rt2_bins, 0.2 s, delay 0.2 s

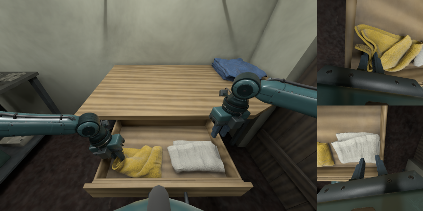R 412 -230 813, 0 5 -100, 19 -98 -5, 29. L 375 164 700, 0 -27 -96, 1 -96 27, 13. Base. Head 0 38. Camera 116 0 1181, 79 0 -62, 0 -100 0

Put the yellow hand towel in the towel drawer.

0 128 128 128 128 128 128 188 128 126 129 128 128 129 197 128 128 128 128 128
